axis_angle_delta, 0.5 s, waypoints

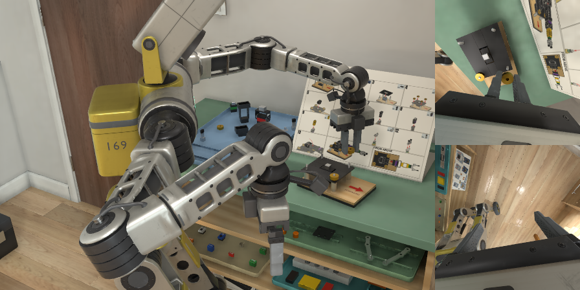R 220 -409 249, 0 0 -100, 0 -100 0, 110. L 547 153 119, 0 0 -100, 98 18 0, 24. Base. Camera 90 -1194 876, 5 88 -46, 99 -9 -6

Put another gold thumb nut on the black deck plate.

right position: -0.1 -0.1 0.0
left position: 0.0 0.0 -0.9; rotation: -0.14 0.72 0.68 0.6; gripper: 1.1
base: 0.0 0.0 0.0
